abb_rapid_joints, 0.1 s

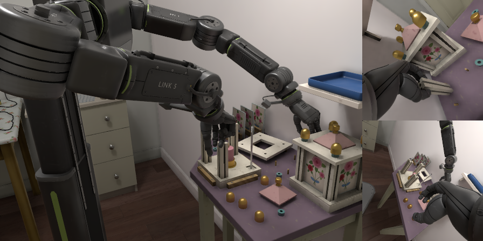R joints 97 81 -122 131 87 -35 -21, 367 -219 220, 0 0 -100, 43 90 0, 33, tips 13 16 105, 20 62 105, 5 62 105, -8 34 56, -17 33 50. L joints 76 13 -112 51 86 -22 -11, 669 58 108, 20 16 -97, -61 79 0, 19, tips 13 -23 104, 20 -55 105, 5 -55 105, -9 -33 55, -18 -33 49. Torso joints 848. Base. Camera 352 -877 555, -8 92 -37, 100 6 -6
T_ROB_R: MoveAbsJ [97.3,80.8,-122.2,130.6,87.1,-34.6,-21.1], vmax, fine, tool0;
T_ROB_R: g_MoveTo 32.8;
T_ROB_R: Set_thumb [12.6,16.3,104.6];
T_ROB_R: Set_index [20.0,61.8,105.5];
T_ROB_R: Set_middle [5.3,61.6,104.9];
T_ROB_R: Set_ring [-8.0,34.1,55.8];
T_ROB_R: Set_little [-17.5,33.2,50.1];
T_ROB_L: MoveAbsJ [75.6,13.1,-112.5,50.6,86.0,-22.0,-11.2], vmax, fine, tool0;
T_ROB_L: g_MoveTo 18.9;
T_ROB_L: Set_thumb [12.7,-23.3,103.9];
T_ROB_L: Set_index [19.8,-54.5,105.0];
T_ROB_L: Set_middle [5.2,-55.1,104.6];
T_ROB_L: Set_ring [-8.6,-33.3,54.5];
T_ROB_L: Set_little [-17.9,-32.9,48.9];
Set_torso [848.1];
Set_base [0.0,0.0,0.0];

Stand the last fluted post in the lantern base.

T_ROB_R: g_MoveTo 32.5;
T_ROB_R: Set_thumb [12.6,16.4,104.6];
T_ROB_R: Set_index [20.0,61.6,105.4];
T_ROB_R: Set_middle [5.3,61.5,104.9];
T_ROB_R: Set_little [-17.3,33.2,50.2];
T_ROB_L: MoveAbsJ [77.0,14.0,-112.8,52.7,84.9,-22.6,-9.3], vmax, fine, tool0;
T_ROB_L: g_MoveTo 3.2;
T_ROB_L: Set_thumb [15.0,-45.5,96.2];
T_ROB_L: Set_index [17.7,-42.1,101.3];
T_ROB_L: Set_middle [5.1,-45.5,101.0];
T_ROB_L: Set_ring [-8.6,-33.3,52.1];
T_ROB_L: Set_little [-17.2,-32.9,47.9];
Set_base [0.1,0.1,0.0];
